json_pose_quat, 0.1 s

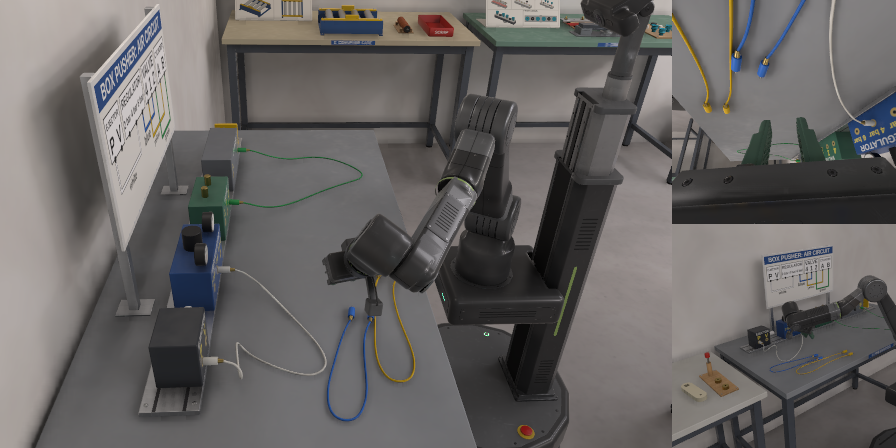R 472 361 118, 18 -62 -76, 96 28 0, 29. Base. Camera 559 1241 791, -7 -84 -53, -100 6 3
{"arm": {"position": [0.472, 0.361, 0.118], "rotation": [0.278, 0.564, 0.750, -0.206], "gripper": 0.029}, "base": [0.000, 0.000, 0.000]}

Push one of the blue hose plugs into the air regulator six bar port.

{"arm": {"position": [0.456, 0.369, 0.102], "rotation": [0.265, 0.608, 0.714, -0.224]}}
